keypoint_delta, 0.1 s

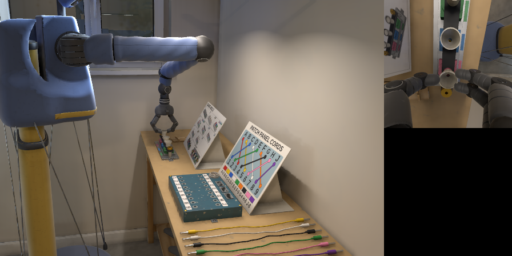R -155 619 2088, -2 100 0, -97 -2 -23, 29, tips 0 -28 158, 15 23 160, -15 24 160. Base. Camera 1566, 1 27 96, 100 -2 0

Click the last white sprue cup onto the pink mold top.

R500503499486501498515501505t500509496i500493497m500492497 B500500500
